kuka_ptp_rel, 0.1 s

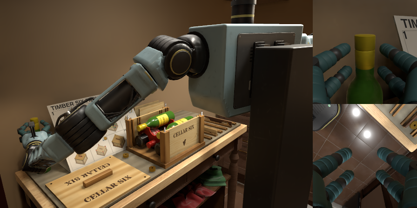R joints 85 99 -90 124 -92 85 -119, 345 -408 244, 0 0 -100, 81 -58 0, 32, tips 18 -24 131, 19 24 131, -19 24 131, -19 -24 131. L joints 11 56 -29 53 -144 -48 -62, 578 540 210, 98 -9 19, -10 -100 0, 38, tips 19 27 131, 19 -27 131, -19 -27 131, -19 27 131. Torso joints 861. Base. Camera -405 561 533, 83 -49 -27, -52 -85 -3

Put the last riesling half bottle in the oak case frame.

R: GRIP(32.6)
L: PTP_REL {A1 0.24, A2 0.19, A3 -0.64, A4 -0.02, A5 0.59, A6 -0.12, A7 -0.22}
L: GRIP(38.0)
